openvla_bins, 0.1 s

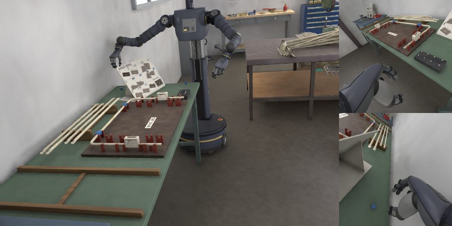R -443 -401 2581, 11 92 37, -57 37 -74, 38, tips 15 20 124, 24 73 125, 7 73 125, -10 40 66, -21 39 60. L 342 -278 2215, -14 77 62, 55 -46 70, 42, tips 15 -18 124, 23 -75 125, 7 -75 125, -10 -40 66, -22 -39 60. Base. Camera 1562, -11 -92 -37

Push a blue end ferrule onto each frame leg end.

130 147 136 128 128 128 102 128 128 128 128 128 128 128 128 128 128 128 128 128 128 128 128 128 128 128 128 128 112 128 128 128 128 128 128 128 128 128 128 128 128 128 128 128 128 128 128
